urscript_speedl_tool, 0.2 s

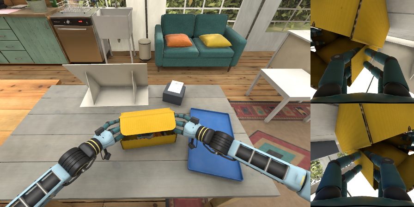R 85 499 387, -70 26 66, -71 -30 -63, 4, tips 18 -10 127, 19 10 132, -19 16 133, -19 -8 129. L -145 497 356, 48 26 84, -87 29 41, 4, tips 18 12 128, 19 -8 131, -19 -13 133, -19 10 129. Base. Head -6 46. Camera 1394, 1 71 70, 100 -1 0

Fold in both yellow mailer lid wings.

speedl(in_tool([-0.006, -0.004, -0.004, 0.07, 0.16, -0.10]), a=5) # right
rq_move(195) # right
set_thumb([0.000, -0.052, 0.012]) # right
set_index([0.000, 0.060, -0.003]) # right
set_middle([0.000, 0.030, -0.008]) # right
set_ring([0.000, -0.056, 0.004]) # right
speedl(in_tool([-0.009, 0.000, -0.008, -0.04, 0.16, 0.13]), a=5) # left
rq_move(194) # left
set_thumb([0.005, 0.043, 0.010]) # left
set_index([0.000, -0.061, 0.001]) # left
set_middle([0.000, -0.042, -0.009]) # left
set_ring([0.000, 0.043, 0.007]) # left
set_base([0.000, 0.000, 0.00])
set_head([0.00, 0.00])
